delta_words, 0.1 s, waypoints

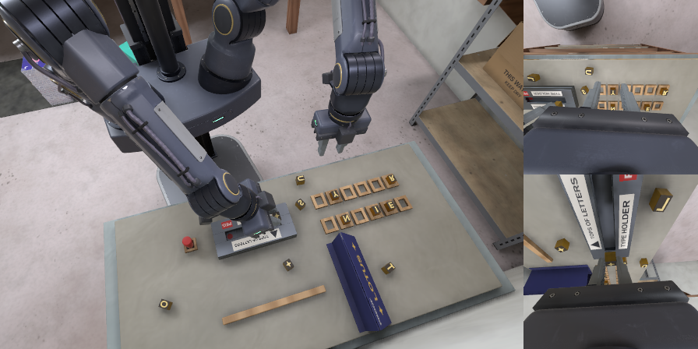R 25 636 239, 48 86 14, -29 0 96, 20. L 165 578 390, -1 100 -3, 98 2 19, 36. Base. Camera 723, 0 88 48, 100 0 0

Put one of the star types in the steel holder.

R right 0 tipaway 0 close 20 L left 8 down 10 near 13 tipnear 6 cw 12 tipright 1 B500500500
